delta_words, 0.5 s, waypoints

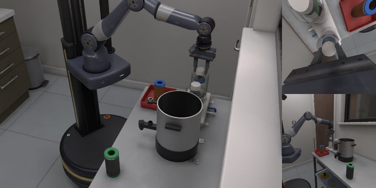R 276 761 1240, 0 100 -1, -88 0 48, 43. Base. Camera 957, -1 59 81, 100 1 0

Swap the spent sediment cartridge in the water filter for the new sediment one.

R right 0 cw 60 close 10 B500500500
